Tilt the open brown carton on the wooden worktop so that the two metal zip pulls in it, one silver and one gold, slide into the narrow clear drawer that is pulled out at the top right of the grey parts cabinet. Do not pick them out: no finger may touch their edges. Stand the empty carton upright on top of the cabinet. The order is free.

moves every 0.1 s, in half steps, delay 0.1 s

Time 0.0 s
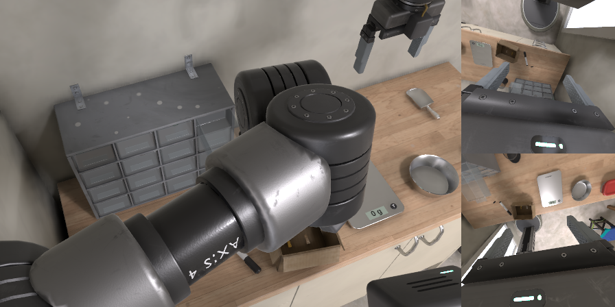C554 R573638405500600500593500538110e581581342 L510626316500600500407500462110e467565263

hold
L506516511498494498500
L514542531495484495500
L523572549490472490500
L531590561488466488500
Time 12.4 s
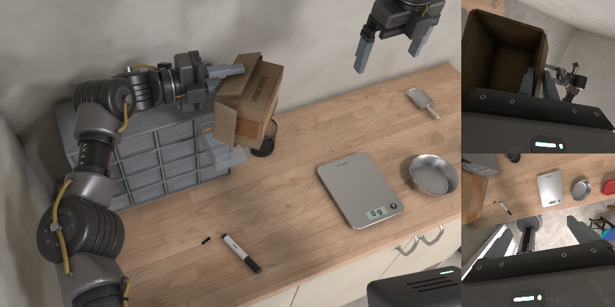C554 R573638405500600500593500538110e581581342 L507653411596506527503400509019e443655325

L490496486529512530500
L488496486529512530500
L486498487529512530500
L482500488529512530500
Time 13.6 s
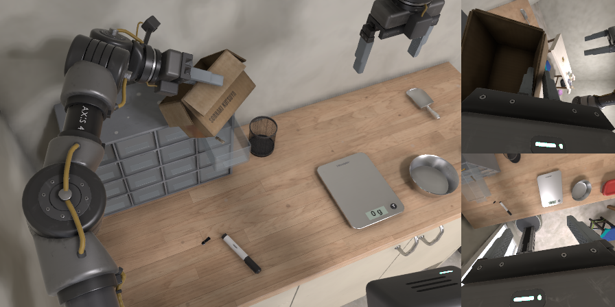C554 R573638405500600500593500538110e581581342 L494655406586548518550431448019e446629322

L456516506527518530500
L454520508527518530500
L451524509527518532500
L449526511525518531500
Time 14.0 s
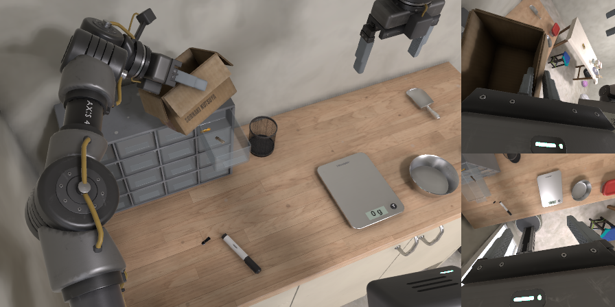C554 R573638405500600500593500538110e581581342 L486658407577561518555452431019e449625322

L446528514525518531500
L444530518523518529500
L446528518521516528500
L450524517519516526500
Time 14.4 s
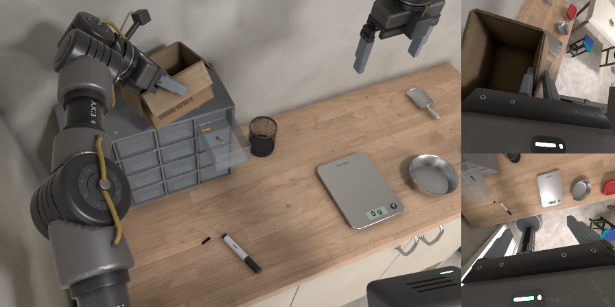C554 R573638405500600500593500538110e581581342 L475663410566573520552475418019e451625323

L454520516518514524500
L461522513516514521500
L470528511513512519500
L476534508507510516500
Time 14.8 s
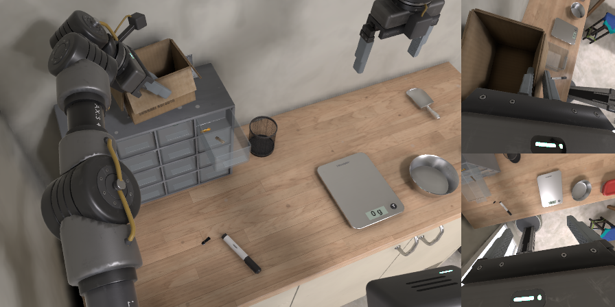C554 R573638405500600500593500538110e581581342 L467668413556580523546493412019e454629325

L487536506
L498536502
L504532501496500499500
L505524497496498497500
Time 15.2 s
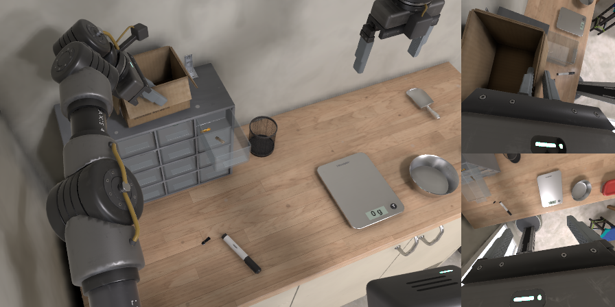C554 R573638405500600500593500538110e581581342 L465675414552582523544497410019e454633326

L504516499
hold
hold
hold
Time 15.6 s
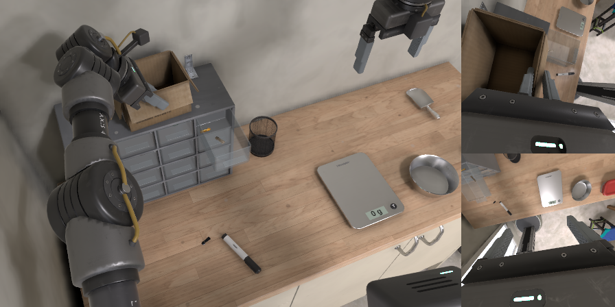C554 R573638405500600500593500538110e581581342 L465677414553582522544495411019e454635326

hold
L500502498498500500523
hold
hold
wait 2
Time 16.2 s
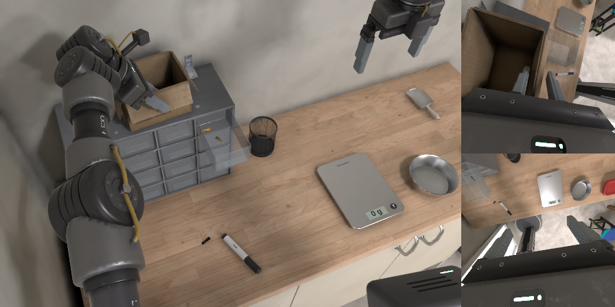C554 R573638405500600500593500538110e581581342 L465678414553582522544495411041e454635327

hold
L501482496500500500524
L500454490
L501422482
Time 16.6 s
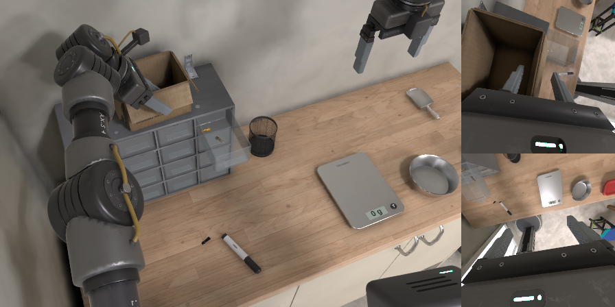C554 R573638405500600500593500538110e581581342 L465676414553582521544495411063e454635327

L504404470
L507404463
L510412459
L508438467e493442470
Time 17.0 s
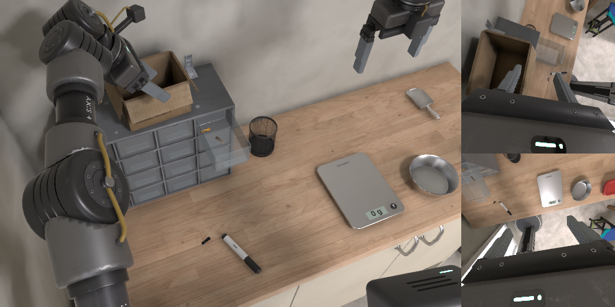C554 R573638405500600500593500538110e581581342 L466659408553582522544495411066e452621321

L505466483e499470485
Le503492496
hold
hold
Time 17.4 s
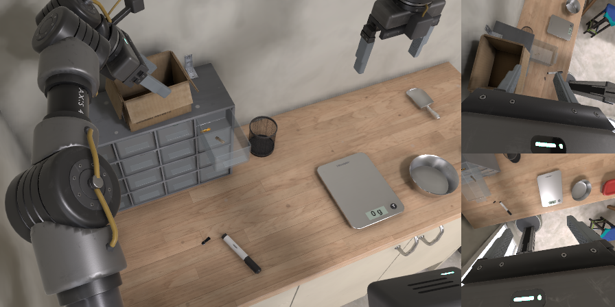C554 R573638405500600500593500538110e581581342 L467653405553582522545495411066e451613317

hold
hold
hold
hold
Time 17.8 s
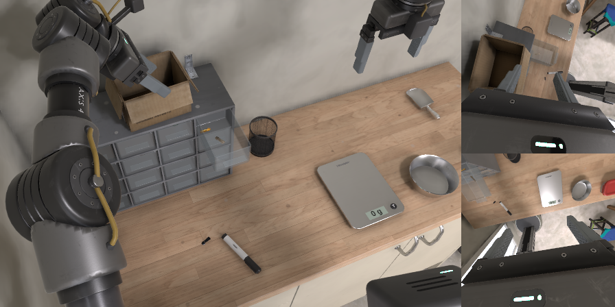C554 R573638405500600500593500538110e581581342 L467653405553582522544495411066e451613317

hold
hold
hold
hold
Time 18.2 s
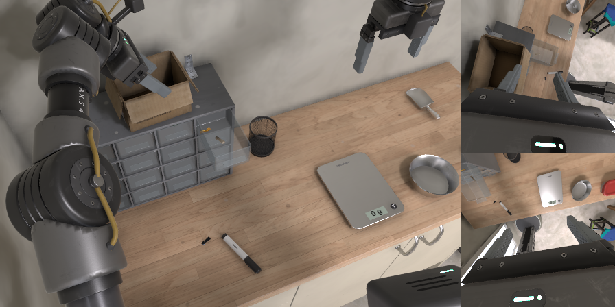C554 R573638405500600500593500538110e581581342 L467653405553582521544495411066e451613317

hold
hold
hold
hold
hold
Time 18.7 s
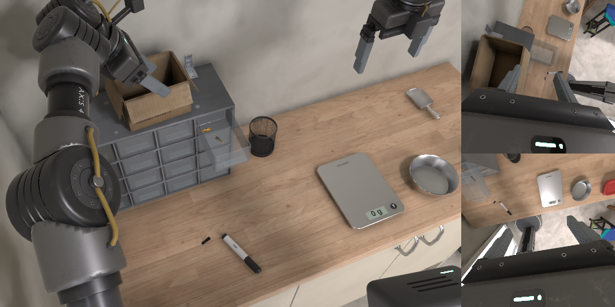C554 R573638405500600500593500538110e581581342 L467653405553582521544495411066e451613317

done
